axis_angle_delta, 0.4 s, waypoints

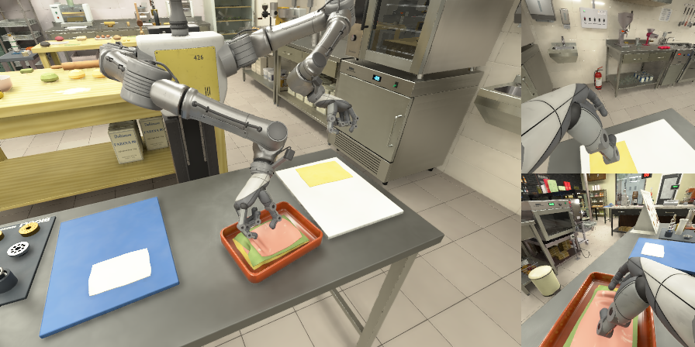R 762 23 54, 57 12 -81, 19 -98 -1, 24, tips 15 23 123, 17 79 124, 7 47 81, -11 43 71. L 552 413 156, 59 -4 -81, -6 -100 0, 24, tips 15 -23 122, 17 -79 123, 7 -47 81, -11 -43 71. Base. Camera 1183 -170 550, -76 33 -57, 40 91 -1

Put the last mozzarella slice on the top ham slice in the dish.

right position: -0.6 -3.8 4.7; rotation: -0.05 -0.25 -0.97 2.5; gripper: 2.4; thumb: 0.0 0.0 0.0; index: 0.0 0.0 0.0; middle: 0.0 0.0 0.0; ring: 0.0 0.0 0.0
left position: 0.0 0.0 0.0; thumb: 0.0 0.1 0.0; index: 0.0 0.0 0.0; middle: 0.0 0.0 0.0; ring: 0.0 0.0 0.0
base: 0.0 0.0 0.0
